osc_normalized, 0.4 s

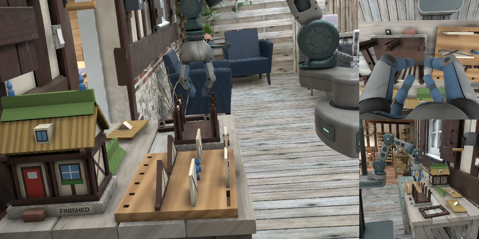R 488 -220 202, 2 -1 -100, 73 68 1, 37, tips 0 -28 157, 28 0 158, 0 28 157, -28 0 157. Base. Camera 459 1105 460, 7 -96 -25, -99 -5 -10

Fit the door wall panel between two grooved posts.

[-0.265, 0.486, -0.112, -0.003, 0.000, -0.016, 0.54, 0.000, 0.000, 0.000, 0.000, 0.000, 0.000, 0.000, 0.000, 0.000, 0.000, 0.000, 0.000, 0.000, 0.000, 0.000]
